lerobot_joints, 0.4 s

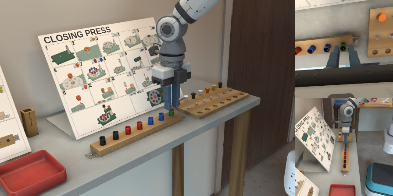R joints -39 28 105 0 46 27, 464 325 48, 0 1 -100, 20 -98 -1, 19. Torso joints 398. Camera -276 777 424, 83 -42 -38, -46 -89 -3
{"j1.pos": -38.7, "j2.pos": 28.1, "j3.pos": 105.2, "j4.pos": 0.4, "j5.pos": 46.1, "j6.pos": 26.7, "grip.pos": 18, "t1.pos": 398.4}

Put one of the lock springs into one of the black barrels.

{"j1.pos": -31.4, "j2.pos": 25.3, "j3.pos": 108.6, "j4.pos": 0.5, "j5.pos": 45.6, "j6.pos": 18.9, "grip.pos": 17, "t1.pos": 398.3}
